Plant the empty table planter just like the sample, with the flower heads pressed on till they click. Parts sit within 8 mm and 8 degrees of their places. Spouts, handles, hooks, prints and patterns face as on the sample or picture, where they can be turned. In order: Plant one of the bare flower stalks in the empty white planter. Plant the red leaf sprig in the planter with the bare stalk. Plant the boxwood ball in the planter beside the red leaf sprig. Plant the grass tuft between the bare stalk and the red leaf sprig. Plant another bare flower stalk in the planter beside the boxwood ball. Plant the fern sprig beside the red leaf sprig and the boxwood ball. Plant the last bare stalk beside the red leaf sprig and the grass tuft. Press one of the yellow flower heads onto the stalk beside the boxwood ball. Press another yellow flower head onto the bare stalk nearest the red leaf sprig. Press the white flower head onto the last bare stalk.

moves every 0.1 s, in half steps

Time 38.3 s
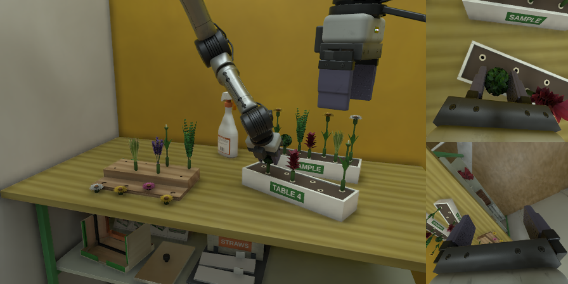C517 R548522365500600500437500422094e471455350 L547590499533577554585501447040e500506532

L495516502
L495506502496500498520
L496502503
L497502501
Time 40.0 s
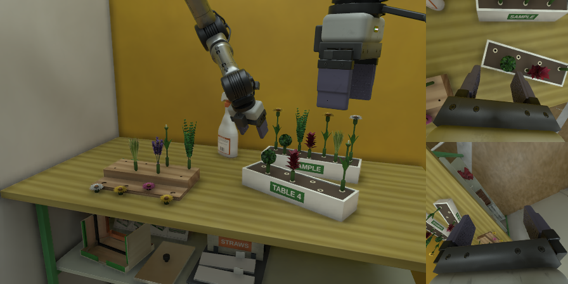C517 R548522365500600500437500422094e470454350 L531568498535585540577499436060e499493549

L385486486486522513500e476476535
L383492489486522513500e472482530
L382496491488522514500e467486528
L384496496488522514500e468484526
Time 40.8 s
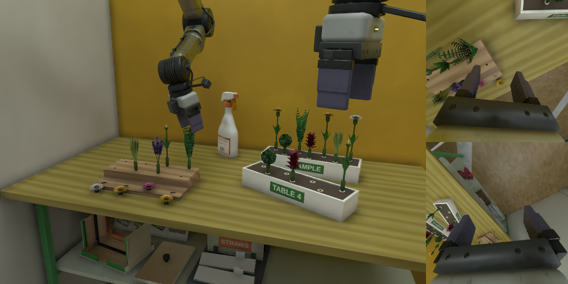C517 R548522365500600500437500422094e471454350 L482564497525596515553499415060e487485562

L386494525490522518500e473474524
L388496530490522518500e473474524
L388496535492520519500e474474522
L389498538493520517500e474478518
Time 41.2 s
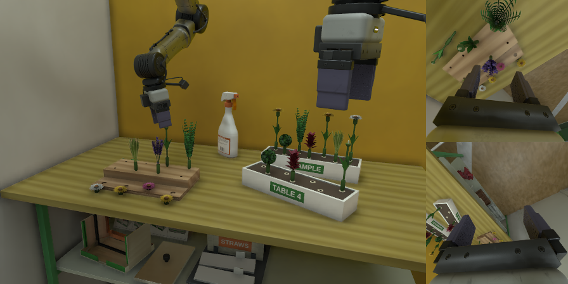C517 R548522365500600500437500422094e471455350 L459563504514599506539500408060e481480567

L393506538493522517500
L396516537495522518500
L413530530496518516500
L439538520498514512500
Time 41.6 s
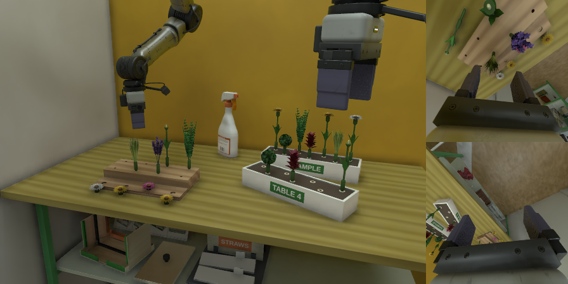C517 R548522365500600500437500422094e471454350 L439568511504600501526500403060e475478569

L469538511498510508500
L488530505499504506500
L497516501
L501506498
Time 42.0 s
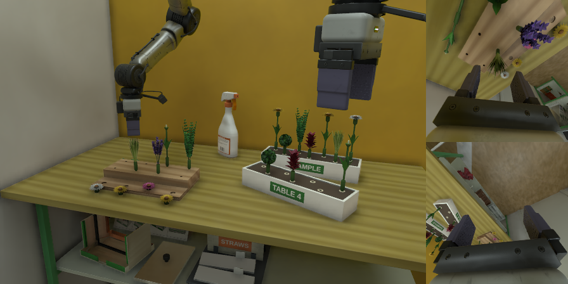C517 R548522365500600500437500422094e471454350 L436573511500600500523500403060e473480567

hold
hold
hold
L500520500
L498542499e494522485
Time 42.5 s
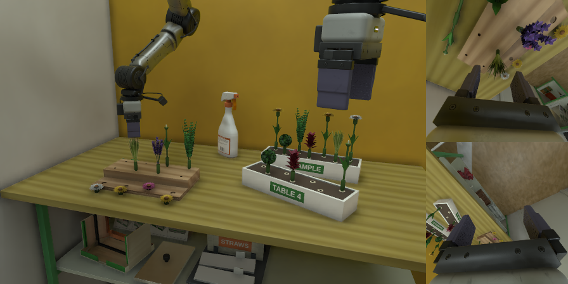C517 R548522365500600500437500422094e470454350 L436576512500600500523500403060e473481567

L496556498e491532479
L496558498500502500496
L497552501
L500538500500500500500
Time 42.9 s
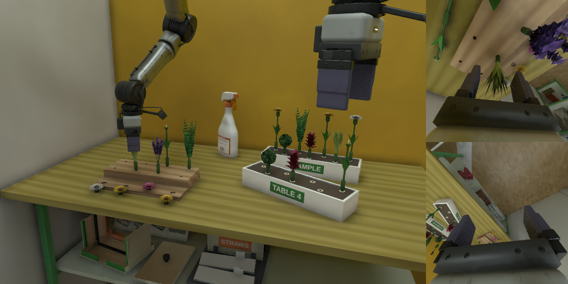C517 R548522365500600500437500422094e471454350 L436587511500600500522500402060e470487563

L502520501
L500508500500500500496
hold
L500500500500500500496
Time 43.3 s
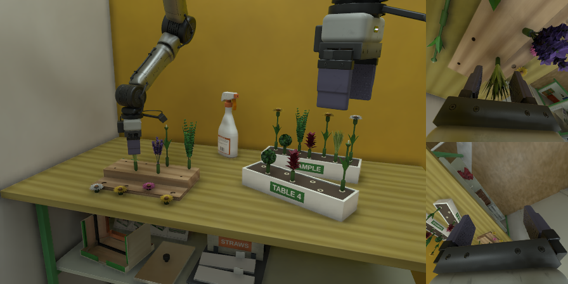C517 R548522365500600500437500422094e471454350 L436589511500600500522500402050e470488562

hold
L500500500500500500496
L500500500
L500500500500500500496
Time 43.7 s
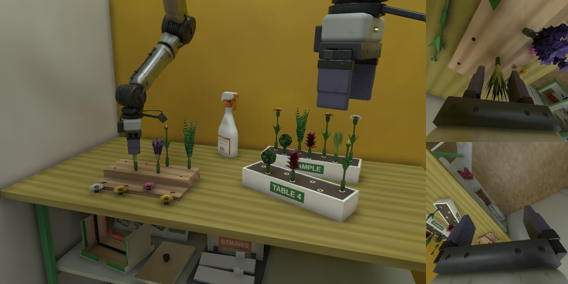C517 R548522365500600500437500422094e471454350 L436589511500600500522500402044e470488562

hold
L500500500500500500496
hold
L500496500500500500496
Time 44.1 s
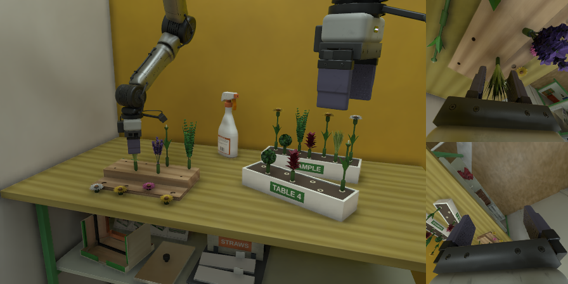C517 R548522365500600500437500422094e471454350 L436589511500600500522500403040e470488562

L500476500
L500454500500500500496
L502436501e519470519
L506428494500500500496e524470520
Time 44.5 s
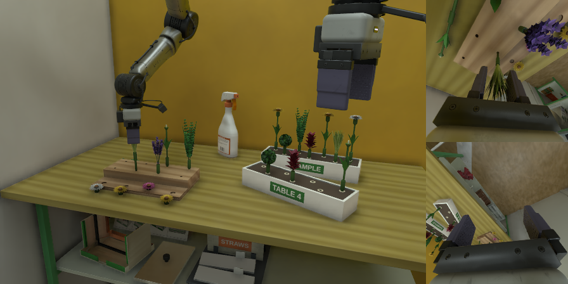C517 R548522365500600500437500422094e471454350 L436578511500600500522500402037e472484565

L524432472e528480511
L544442449500500500496e530496498
L562456427e533514486
L571470420500500500506e530528478
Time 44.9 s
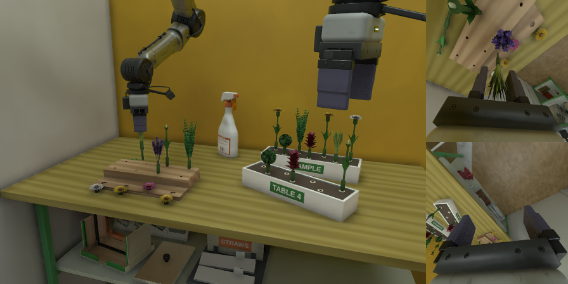C517 R548522365500600500437500422094e471454350 L446567500500600500522500402036e478483565

L572480416e529538468
L572486416e527542462
L573490415e526546455
L573494415e527548451
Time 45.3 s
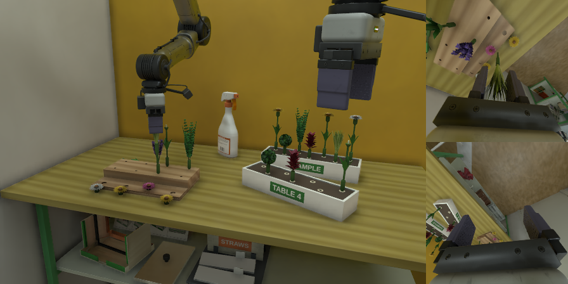C517 R548522365500600500437500422094e470454350 L461564482500600500522500402035e484491558

L577496417e529546447
L580496420e531542446
L586496426e538536446
L589496432e542530448
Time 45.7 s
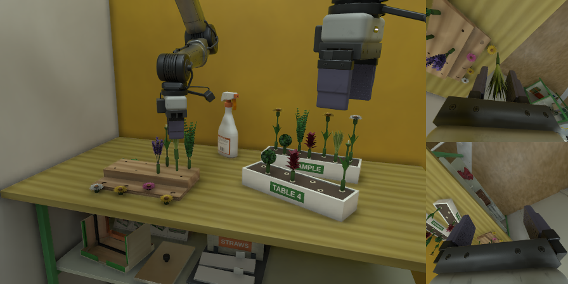C517 R548522365500600500437500422094e471454350 L478563466500600500522500403035e491500546

L594494439e546520452
L598494449e549512456
L604494459e551502464
L607496467e550494470
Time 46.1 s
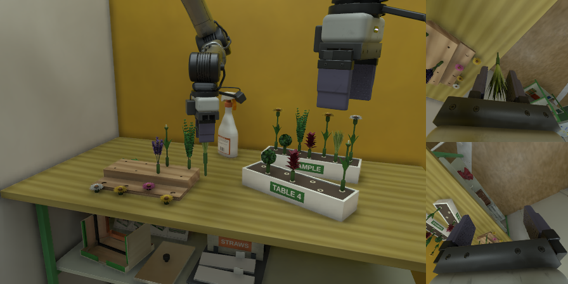C517 R548522365500600500437500422094e471455350 L496562457500600500522500403035e501503537

L610496478e551486477
L611496487
L612494499
L612494508
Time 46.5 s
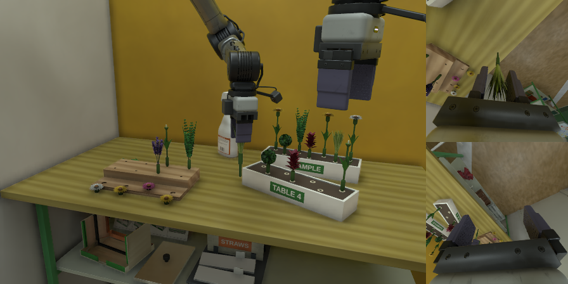C517 R548522365500600500437500422094e471454350 L519561454500600500522500403035e511499533

L611496514
L609496521
L609498525
L608500527
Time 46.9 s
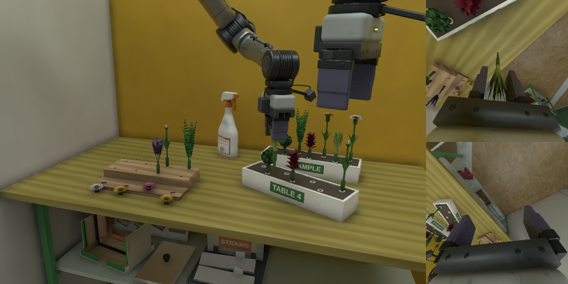C517 R548522365500600500437500422094e471454350 L545561458500600500522500403035e519494533

L611502526
L609504525
L607512526
L599522524
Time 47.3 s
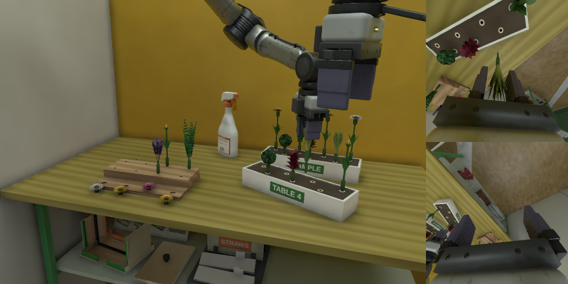C517 R548522365500600500437500422094e471454350 L568563464499600500522500403035e524491530

L576534519
L552542512
L526540507
L508530502
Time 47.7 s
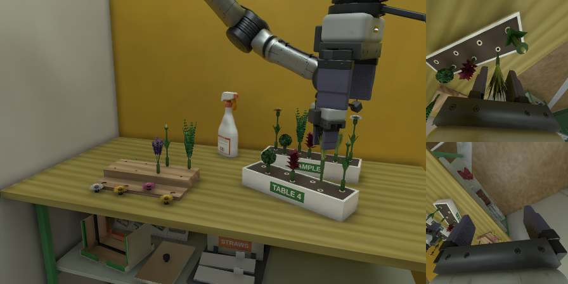C517 R548522365500600500437500422094e471454350 L577570466500600500522500403035e527493523

L500516500
hold
L498500499
hold
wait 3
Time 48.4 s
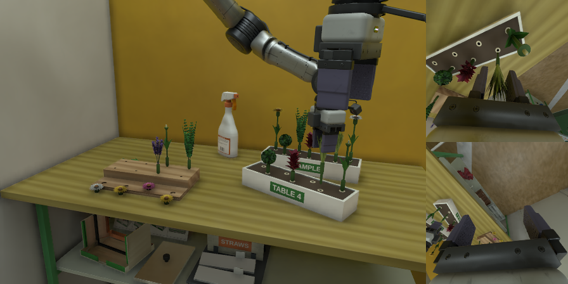C517 R548522365500600500437500422094e471454350 L577571466500600500522500403035e526494522

L500510500
L500518500
L500520500
L502516501
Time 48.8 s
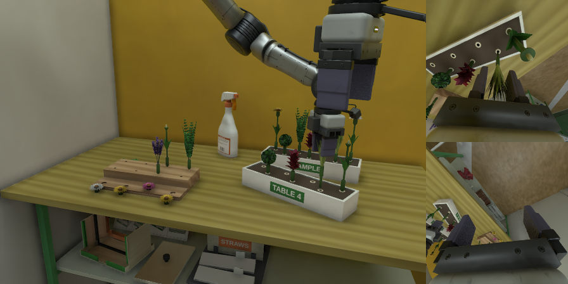C517 R548522365500600500437500422094e471454350 L577575466500600500522500403035e526495520

L501514498
L500514500
L500514500
L502512501
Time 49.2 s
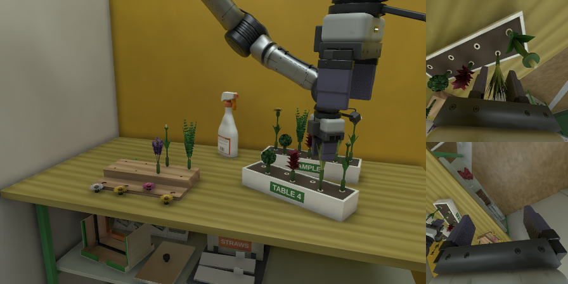C517 R548522365500600500437500422094e471454350 L577577466500600500522500403035e525496519

hold
hold
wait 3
L498514499500500500490
L498522499
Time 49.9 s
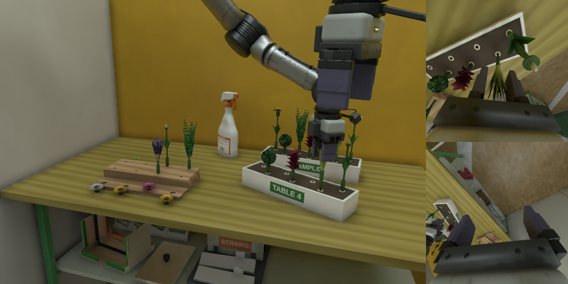C517 R548522365500600500437500422094e471454350 L578578466500600500522500403035e525497518

L496528498
L496532498
L496532498500500500490
L496532500500500500490
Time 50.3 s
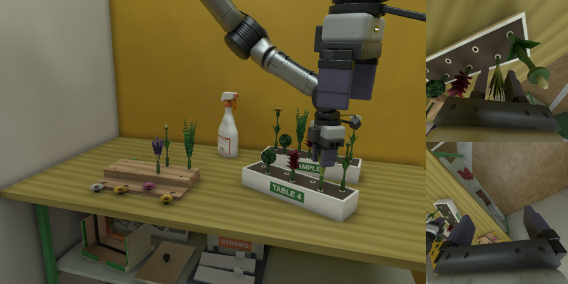C517 R548522365500600500437500422094e471454350 L578582466500600500522501403032e525498515

L496532500500500500490
L496532500500500500490
L496530500
L494534499
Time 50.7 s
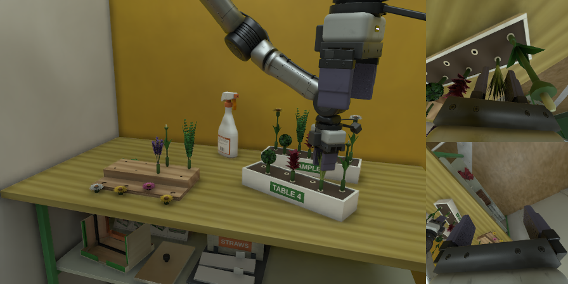C517 R549522365500600500437500422094e471454350 L579584466499600501522502403031e525499513

hold
L488536498
hold
hold
L488520498
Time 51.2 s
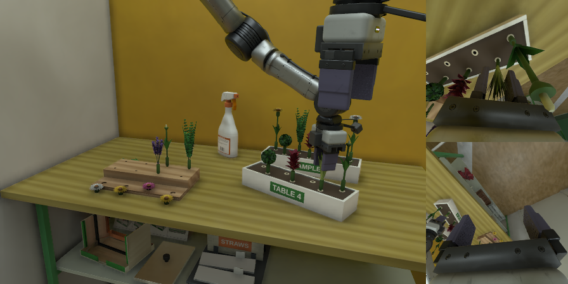C517 R549522365500600500437500422094e471455350 L579584466499600502522502403031e525499512

L488506498496500498525e501498512
L488502496
L492502498
hold
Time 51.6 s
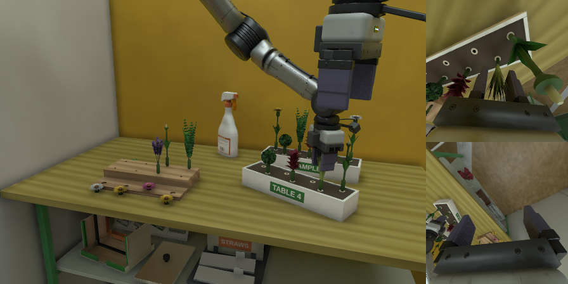C517 R548522365500600500437500422094e470455350 L578585466500600501522501403039e525499514

hold
hold
hold
hold
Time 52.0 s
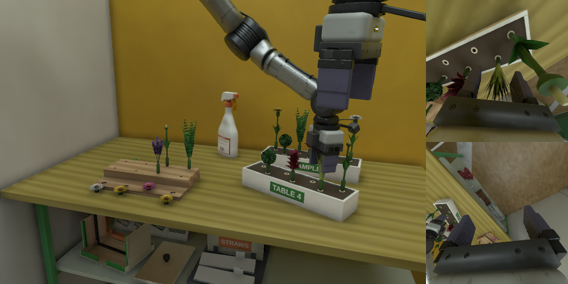C517 R548522365500600500437500422094e471454350 L577585466500600501522501403056e525499514

L500476500
L500452500
L502434501
L499434502
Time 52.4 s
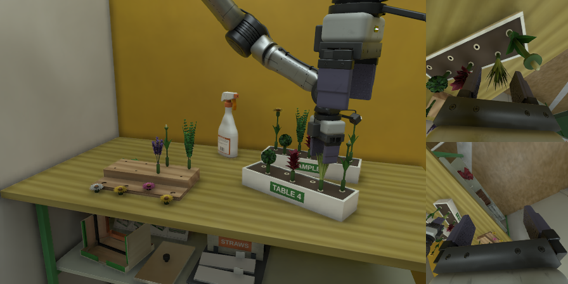C517 R548522365500600500437500422094e471454350 L577576466500600501522501403056e526496519

L487440507500504500500
L471450516501508498500
L441458529501514498500
L417464539500518496500
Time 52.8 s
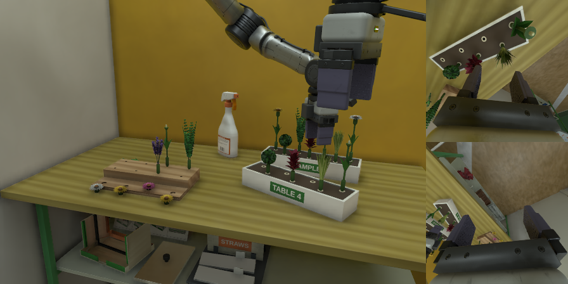C517 R548522365500600500437500422094e470454350 L571565469501600501517501401056e525490530

L404470548500518496500
L401474549500518496478
L401476549500520496500e485434574
L400478550500520496500
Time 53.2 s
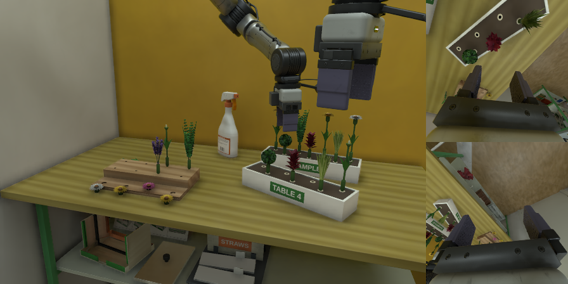C517 R548522365500600500437500422094e471454350 L551559479506600501503501400056e521478547

L400482550499520497500
L395486550499520497500
L396488549500518496500
L398490550498518495500
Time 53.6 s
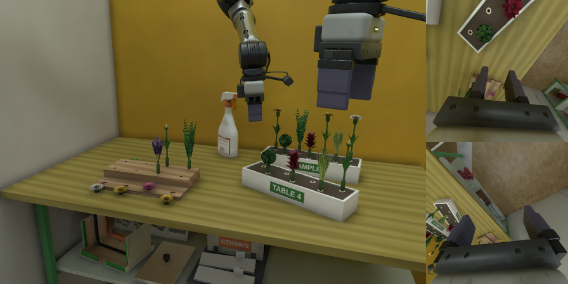C517 R548522365500600500437500422094e471454350 L532556488508600500491501400034e519465558

L398494550498520495500
L398496550500520496500
L398500550499518497500
L398502550497518496500
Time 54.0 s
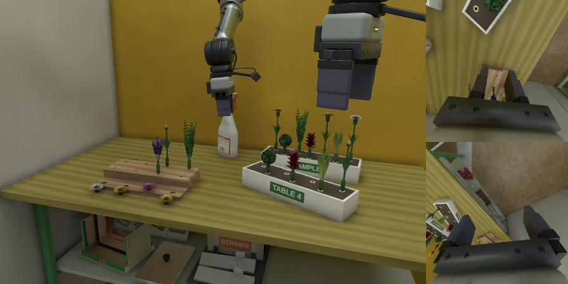C517 R548522365500600500437500422094e470455350 L511554498512599498477501403034e516457563

L397506551498520495500
L398510550498520495500
L399512548497520496500
L399514548497518496500
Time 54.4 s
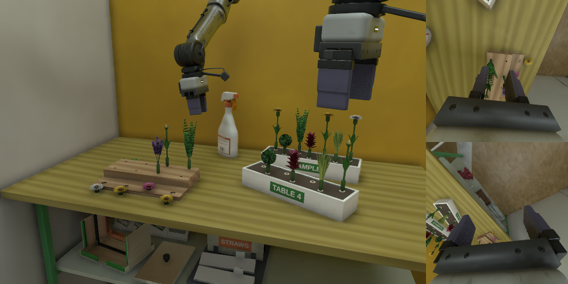C517 R548522365500600500437500422094e471455350 L487556510515599494462500407034e509457567

L401518549498518495500
L404520548498518495500
L417522539497516496500
L434524530499514497500e467520507
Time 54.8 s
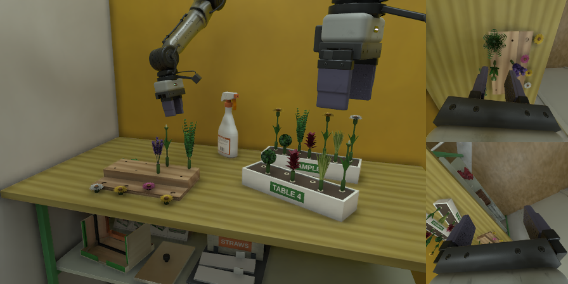C517 R548522365500600500437500422094e471454350 L467560519517598490451500413034e496460572

L461526518499510497500e483524498
L485524508e494520494
L494516503
hold
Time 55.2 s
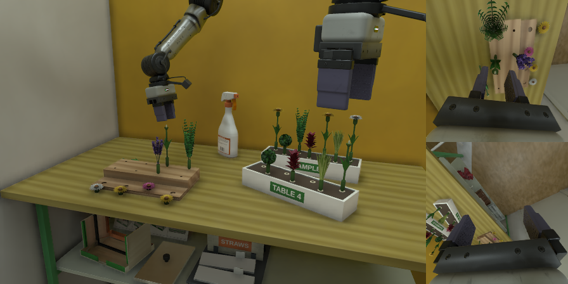C517 R548522365500600500437500422094e470454350 L462565522518598489447500415034e494464571

L500500500
hold
hold
hold
L502514501
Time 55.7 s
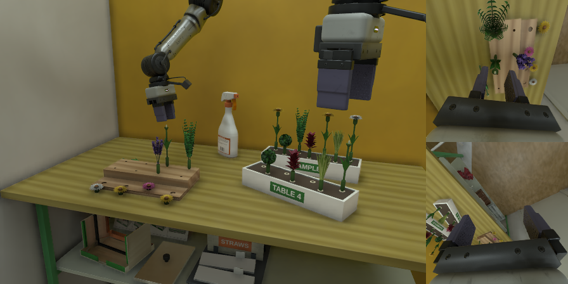C517 R548522365500600500437500422094e470454350 L462565522518598489447500415034e494464571

L503530499
L501542498
L501544498500500500466
L502536501
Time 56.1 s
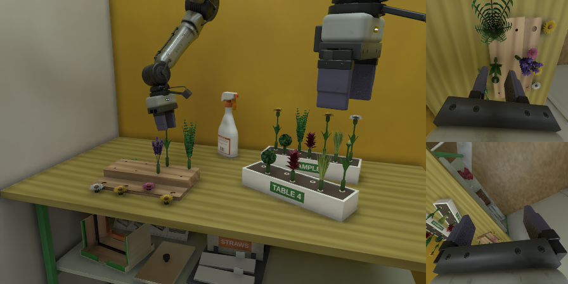C517 R548522365500600500437500422094e471454350 L462573522518598489447500415033e490468570

L500526500
L500514500
hold
hold
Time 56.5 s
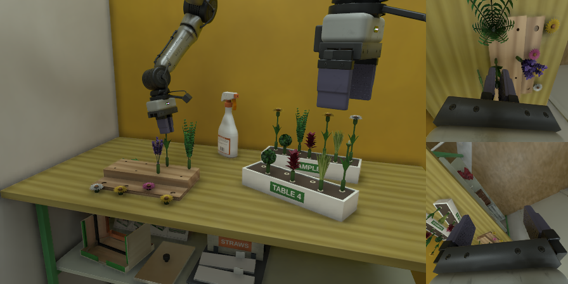C517 R548522365500600500437500422094e471454350 L462576522518598489447500415011e489470570

hold
hold
L500478500
L500454500
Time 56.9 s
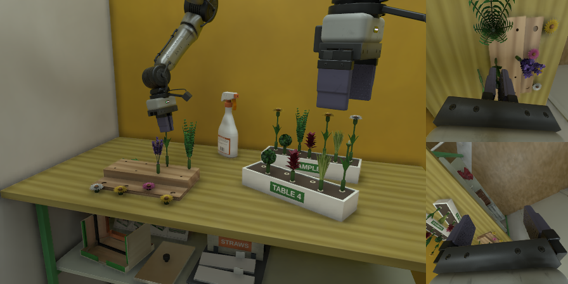C517 R548522365500600500437500422094e471455350 L462573522518598489447500415009e489469570

L502440501
L505440503
L528448515
L555458528
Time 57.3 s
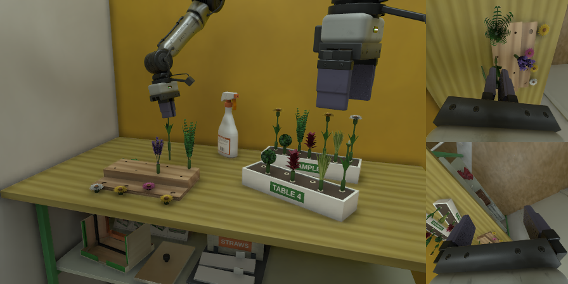C517 R548522365500600500437500422094e471454350 L466561524518598489447500415009e496461571

L580470541
L592482545e592436473
L599488549e591436465
L604490547
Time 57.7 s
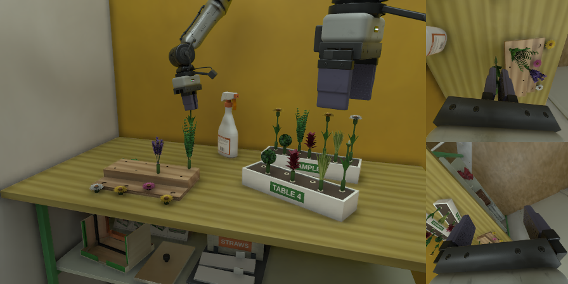C517 R548522365500600500437500422094e471454350 L485557533518598489447500415009e514447566

L604490538
L608490524
L612490504
L610492487
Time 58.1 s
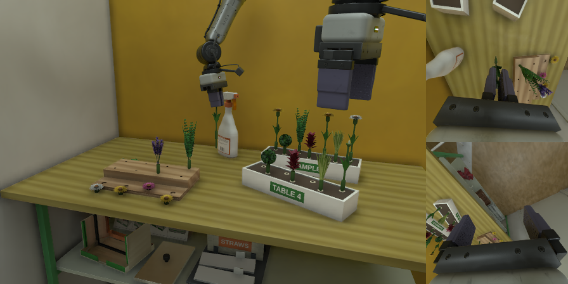C517 R548522365500600500437500422094e470454350 L508555537518598489447500415009e526436560

L602492467
L599490451
L592492439
L587494431
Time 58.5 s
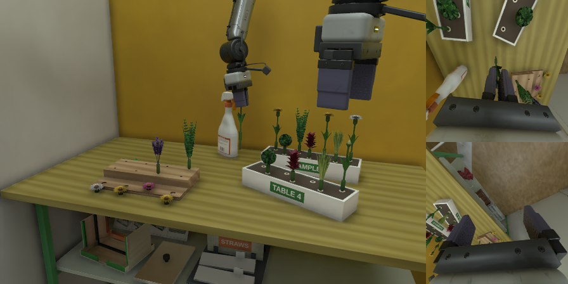C517 R548522365500600500437500422094e471454350 L528553526518598489447500415009e530431556

Re498500499 L580498432e507512492
L577502437e493524505
L559512450
L543520462
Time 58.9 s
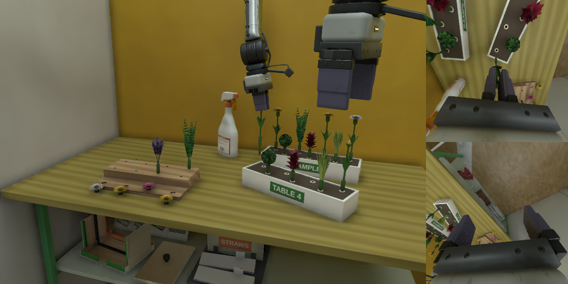C517 R548522365500600500437500422094e470454350 L542554514518598489447500415009e528436558

L522526480
L507526492
L501516498
hold
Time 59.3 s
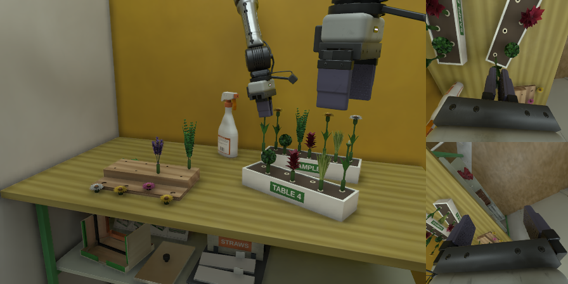C517 R548522365500600500437500422094e471454350 L544558512518598489447500415009e521447562

hold
hold
hold
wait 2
L502510501
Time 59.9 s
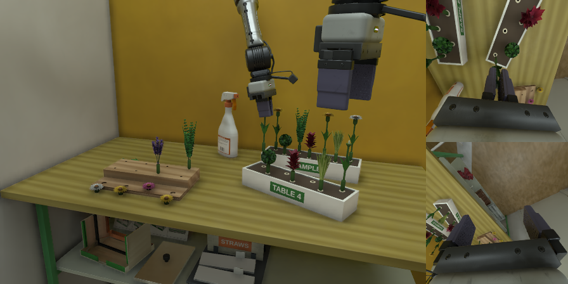C517 R548522365500600500437500422094e471455350 L544558512518598489447500415009e521447562

L504518502
L502520501
L503516499
L503514499
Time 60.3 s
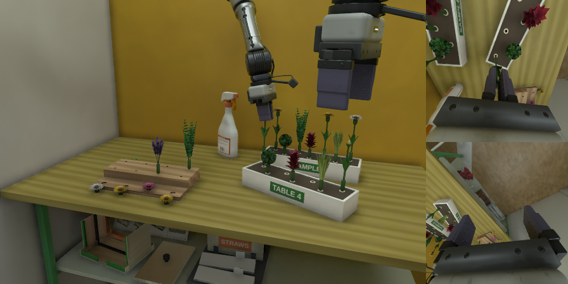C517 R548522365500600500437500422094e470455350 L545562513518598489447500415009e518451563

L500514500
L500512500
L500512500
L500508500
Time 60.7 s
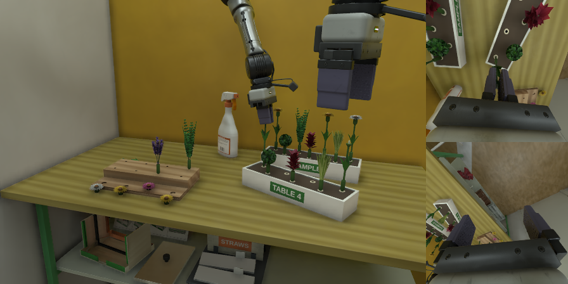C517 R548522365500600500437500422094e470454350 L545565513518598489447500415009e516455563

hold
hold
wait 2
L499510502
L497520501
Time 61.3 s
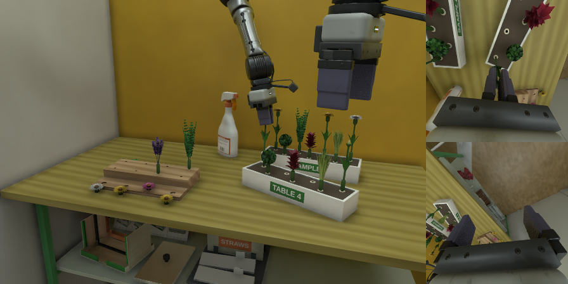C517 R548522365500600500437500422094e470455350 L545565513518598489447500415009e516456563

L498524499
L498526499
L498526499
L496526500501500498500
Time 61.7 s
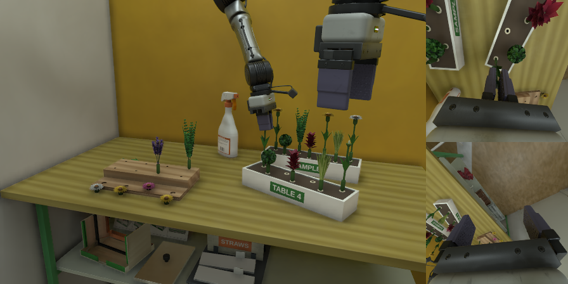C517 R548522365500600500437500422094e471455350 L545570512518598489447500415009e513461563

L496522500
L497518501
hold
hold
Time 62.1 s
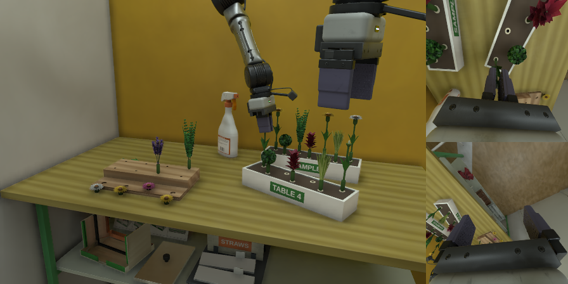C517 R548522365500600500437500422094e471454350 L545571512518598489447501415009e512463563

hold
hold
L496512500
L496506500501500498521
